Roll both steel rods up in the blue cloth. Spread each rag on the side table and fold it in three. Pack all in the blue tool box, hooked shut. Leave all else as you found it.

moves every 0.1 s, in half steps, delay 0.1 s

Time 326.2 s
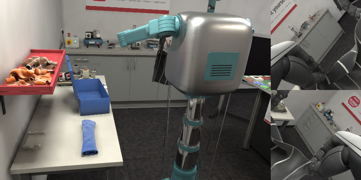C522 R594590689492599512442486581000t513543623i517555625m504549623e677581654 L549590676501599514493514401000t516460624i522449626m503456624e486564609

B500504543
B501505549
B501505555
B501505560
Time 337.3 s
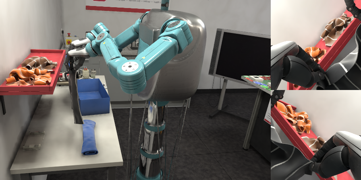C522 R420589555469594483419465453000t512544623i517555624m504550623e467584639 L429589508465594504593535488000t517457623i521451625m503456624e500568439

R490496498483504530500 L491496496504496535500
R489496500484504530500 L490496493504498535500
R491496500484504530500 L492496494504498535500
R494498499486502527500 L493498497504498530500
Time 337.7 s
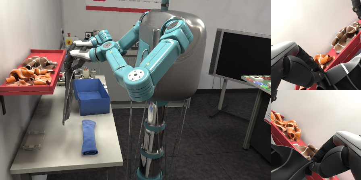C522 R417587555449582474428443461000t512543623i517555624m504550623e475589643 L426587507443582506582557491000t517457623i521451625m503456624e506574438

R494498499488502521500 L495498498503498523500e517518501
R494500499491502516500 L495498498502498516500
R496500498493502510500 L495500498501498512500
hold
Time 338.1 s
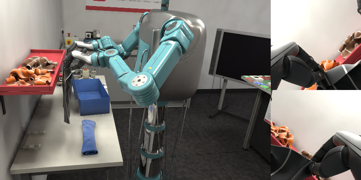C522 R416587554439573469435431467000t512543623i517555624m504550624e481594644 L425586507432573507572569493000t517457623i521451625m503456624e511578438

R500500500 L500500500499500502500
hold
hold
hold
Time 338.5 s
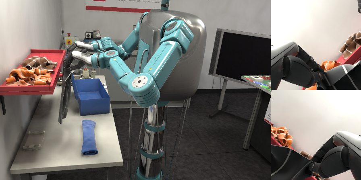C522 R416586554437571468437430468000t512543623i517555624m504550624e482595644 L425586507430571506571571493000t517457623i521451625m503455624e511579438

R500502500 L500504500e505510504
R500512500e513524490 L500512500e514538513
R500526500e521548481 L500526500e520564520
R500540500e525564478 L500540500e520580524
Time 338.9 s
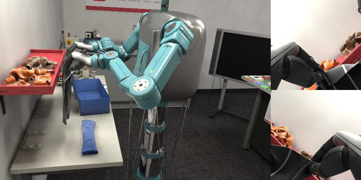C522 R415588554437571468437430468000t512543623i517555624m504550624e483596643 L425588507430571506571570493000t517457623i521451625m503456624e512582439

R498548499e527568479 L498548499e524586526
R498552499e526566481 L498552499e523582528
R500546500e520560485 L500546500e517572521
R502546501e516556488 L502544501e513568519
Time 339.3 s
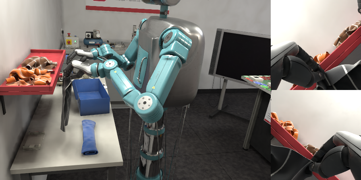C522 R415599554437571468437430468000t512543623i517555624m504550624e488610639 L424599507430571506571570493000t517457623i521451625m503456624e517599444

R500544500e515556487 L500544500e512566518
R500544500e512554488 L500544500e510564517
R500542500e510554487 L500542500e508562517
R500540500e507554488 L500542500e507562518
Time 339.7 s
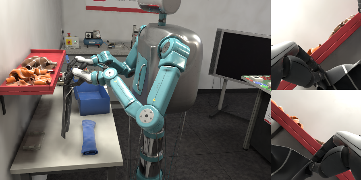C522 R415608554437571468437430468000t512543623i517555624m504550624e491622636 L424608507430571506571570493000t517457623i521451625m503456624e520613448

R500542500e510554487 L500544500e509562519
R500544500e511554485 L499542502e509562519
R500544500e511554485 L500542500e510562522
R500540500e511554485 L500540500e509564524
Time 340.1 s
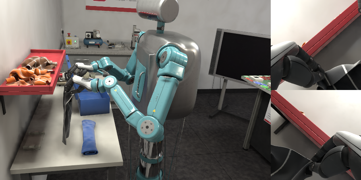C522 R415617554437571468437430468000t512543623i517555624m504550624e494633633 L424617507430571506571570493000t517457623i521451625m503456624e522626452

R500536500e510554483 L500536500e508564526
R500528500e504550480 L500526500e501560527
R500514500e506534481 L500516500e506542527
Re506514487 L500504500e506520520
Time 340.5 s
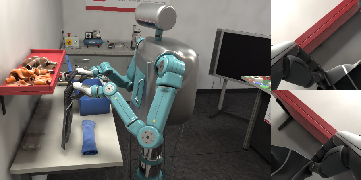C522 R415624554437571468437430468000t512543623i517555624m504550624e495644630 L424624507430571506571570493000t517457623i521451625m503456624e523640457

hold
hold
hold
hold
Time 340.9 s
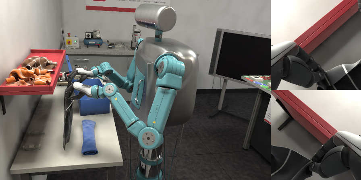C522 R415624554437571468437430468000t512543623i517555624m504550624e496646628 L425624507430571506571570493000t517457623i521451625m503456624e524642460

hold
hold
hold
hold
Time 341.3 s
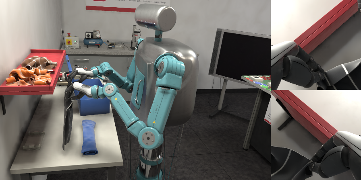C522 R415624554437571468437430468000t512543623i517555624m504550624e496646628 L424624507430571506571570493000t517457623i521451625m503456624e524642460

hold
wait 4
Re494496508
Re476484531
Re456468551
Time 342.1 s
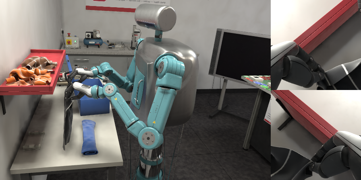C522 R415624554437571468437430468000t512543623i517555624m504550624e496646629 L424624507430571506571570493000t517457623i521451625m503456624e524642460

R500500500e448458558
Re445452555
Re445448550
Re448446545
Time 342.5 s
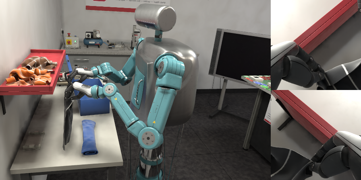C522 R415624554437571468437429468000t512543623i517555624m504550624e486638639 L424624507430571506571570493000t517457623i521451625m503456624e524642460

Re463460530
hold
R500500500
hold
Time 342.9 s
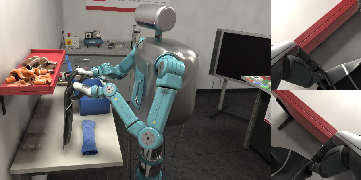C522 R415624554437571468437430468000t512543623i517555624m504550624e478630645 L424624507430571506571570493000t517457623i521451625m503456624e524642460

hold
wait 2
R497508501499504502500 L499508497501498503500
R495516502498510504500 L498516495500498504500
R490524502497518507500 L491524490499498506500
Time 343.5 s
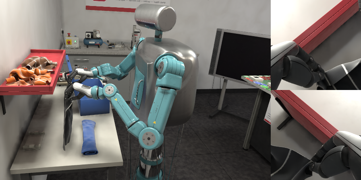C522 R415625554436570469437429469000t512543623i517555624m504550624e479631645 L424625507429570506570571494000t517457623i521451625m503456624e524642460

R481528503496522509500 L484528486500496509500
R471528502498524510500 L473526486502496510500
R462522501498524510500e507524459 L464522487501496512500
R450516495499516508500e491510466 L452518485500498509500
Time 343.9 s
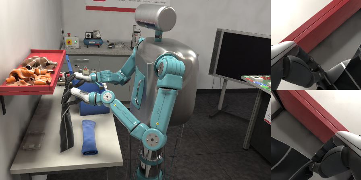C522 R410630555428565478437424481000t512543623i517555624m504550624e483637638 L420630504425566505565576496000t517457623i521451625m503456623e528644462

R437512490498506505500e477498472 L438514486499500506500
R428508486498502505500e470492474 L428506486500500504500
R426504485 L425504487500500504500
R426500485 L425500487
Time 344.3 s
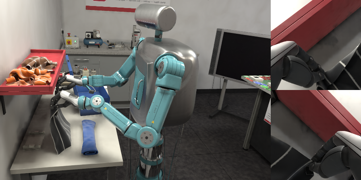C522 R396632553424562482440421485000t512543623i517555624m504550624e479638632 L406632501422562504562578496000t517457623i521451625m503456623e522644465

R429500486 L429500486
R439500489 L440500487
R451500492 L452500490
R467498494 L467498494
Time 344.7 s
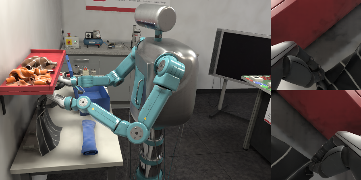C522 R382633550424562482440421485000t512543623i517555624m504550624e472635625 L392632498421561504561579496000t517457623i521451625m503456623e511640467

R480498496 L479500497
R490498498 L490500498
R496500498
hold
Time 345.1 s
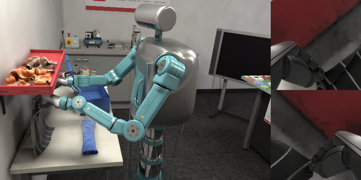C522 R378632550424562481440421485000t512543623i517555624m504550624e470634623 L388632497421561504561579496000t517457623i521451625m503456623e507639468

hold
L500500500
hold
hold
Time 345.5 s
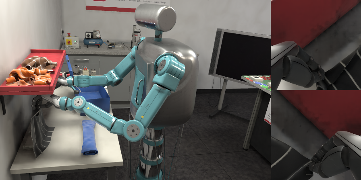C522 R378632550424562481440421485000t512543623i517555624m504550624e470634623 L388632497421561504561579496000t517457623i521451625m503456623e507639468

hold
hold
hold
hold
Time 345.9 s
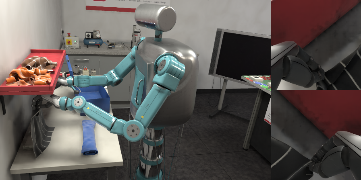C522 R378632550424562481440421485000t512543623i517555624m504550624e470634623 L388632497421561504561579496000t517457623i521451625m503456623e507639468

R484500497 L484500497
R467500494e481488489 L468500493
R456500491499498502500e475484482 L456500491
R457500490e478484481 L456500491501498498500
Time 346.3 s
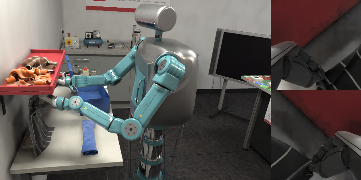C522 R374632549424562481440421485000t512543623i517555624m504550624e468633621 L384632496421561504561579497000t517457623i521451625m503456623e504637468

Re488492488
R506500501 L504498500
R536498507 L536500507
R558498512 L561500511e545520483
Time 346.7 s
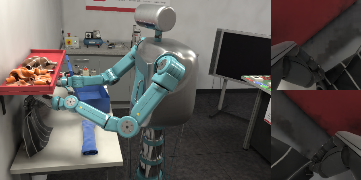C522 R371632548423561480441421485000t512543623i517555624m504550624e466631619 L381632496422562504562579497000t517457623i521451625m503456623e500635469

R572500516 L573500513
R577500514 L575498513
R571500514503500499500 L571500514
R564498513e526510529 L566498514499500497500
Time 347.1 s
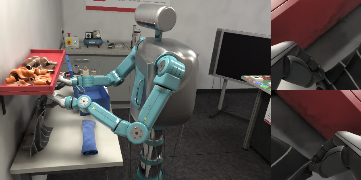C522 R386632551423561480441421485000t512543623i517555624m504550624e473635626 L396632499422562504562579497000t517457623i521451625m503456623e511640466

R562498512502500496500e523506528 L562498512
R562498512e524508524 L560498513500500496500
R561496511500500496500e526508520 L559496511500500496500
R557494510502502496500e523506517 L556494512500500496500
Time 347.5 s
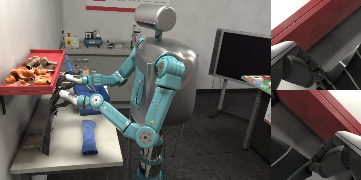C522 R399632554425563481439422484000t512543623i517555624m504550624e479638632 L409632501423564504564577497000t517457623i521451625m503456623e521643464

R549490508502500495500e517502512 L548490510500500496500
R538486508502500495500e509502508 L538486508501500494500
R526486505500500496500e503500503 L526486505
R516490503 L516490503499500497500
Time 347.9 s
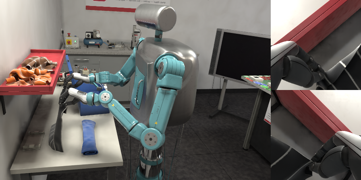C522 R409629555427566482436425483000t512543623i517555624m504550624e482638635 L419629503425566504566575497000t517457623i521451625m503456623e526644462

R508496501501500498500 L508496501
R502498501
hold
hold
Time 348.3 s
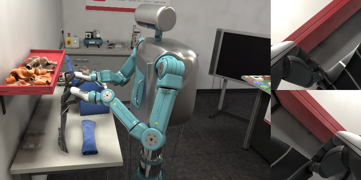C522 R411628556428567482435425483000t512543623i517555624m504550624e482638635 L421628503426567504567574497000t517457623i521451625m503456623e527644462

hold
hold
hold
hold
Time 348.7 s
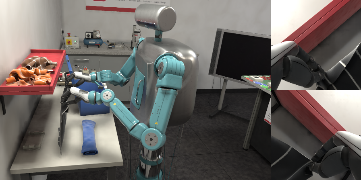C522 R411628556428567482436425483000t512543623i517555624m504550624e482638635 L421628503426567504567574497000t517457623i521451625m503456623e527644462

hold
hold
hold
hold
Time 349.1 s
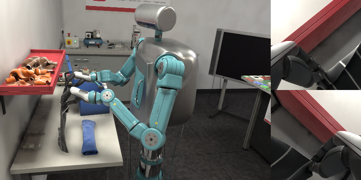C522 R411628556428567482436425483000t512543623i517555624m504550624e482638635 L420628503426567504567574497000t517457623i521451625m503456623e527644462

hold
hold
hold
hold
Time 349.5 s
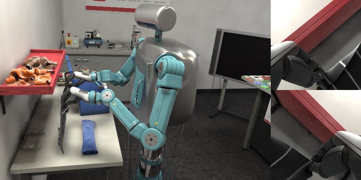C522 R411628556428567482436425483000t512543623i517555624m504550624e482638635 L420628503426567504567574497000t517457623i521451625m503456623e527644462

hold
hold
hold
hold
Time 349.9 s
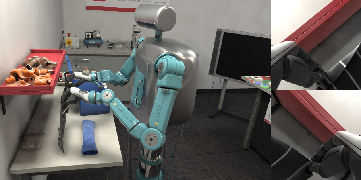C522 R411628556428567482436425483000t512543623i517555624m504550624e482638635 L420628503426567504567574497000t517457623i521451625m503456623e527644462

hold
hold
hold
hold
hold
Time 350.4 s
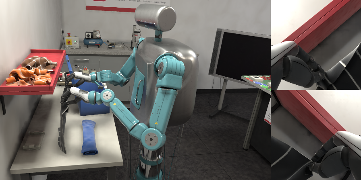C522 R411628556428567482436425483000t512543623i517555624m504550624e482638635 L420628503426567504567574497000t517457623i521451625m503456623e527644462

hold
hold
hold
R504512500500500496500 L505510502500500496500
R508524501501500492500 L510524502500500491500
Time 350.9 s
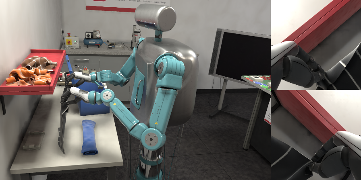C522 R411628556428567482435426483000t512543623i517555624m504550624e482638635 L421628503426567504567574497000t517457623i521451625m503456623e527644462

R510536502504502486500 L510536502500502485500
R508544501504502480500 L507544503499502482500
R496548498504500482500 L496548500499500482500
R479548497503500484500 L482548496498500484500
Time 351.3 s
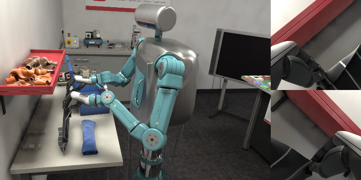C522 R413637556436575484427434482000t512543623i517555624m504550624e484639635 L423637504434575504575566496000t517457623i521451625m503456623e528644461

R461544494504500486500 L461542494499500487500
R446540489502500490500e470490483 L446540489499500488500
R440540487502500490500 L438540488500500489500
R439540489502500490500 L439540489500500491500
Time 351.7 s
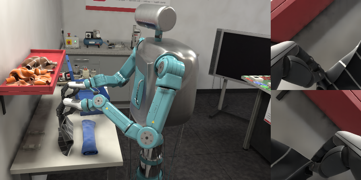C522 R404646554442580486422441481000t512543623i517555624m504550624e481639632 L414646502441581503581559496000t517457623i521451625m503456623e522643462

R438540488501500492500 L439540489500500491500
R438540488501500492500 L439542489500500491500
R446542489501500492500 L446542489500500491500e455482504
R458544492502500490500 L456542491500500491500
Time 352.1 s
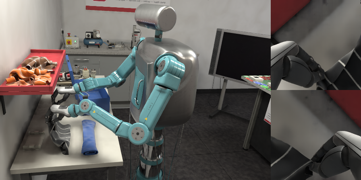C522 R391655552448584487418446480000t512543623i517555625m504550624e475637626 L401655500447585503585553496000t517457623i521451625m503456623e513640464

R480544496503498488500 L478544495499500487500
R502544501505498485500 L504546502498500484500
R526546505504500482500e502500505 L527546508500500480500
R542548508504500480500 L543548510499500478500
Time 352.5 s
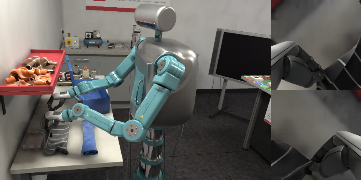C522 R389665551457589489413455479000t512543623i517555625m504550624e472636623 L399665500456590502589544495000t516457623i521451625m503456623e507638465

R550548511505500478500 L551546509499500478500
R552546512505500478500 L552546510498500479500
R554542511505500478500 L552542510498500479500
R555538509505500478500 L554538511499500478500
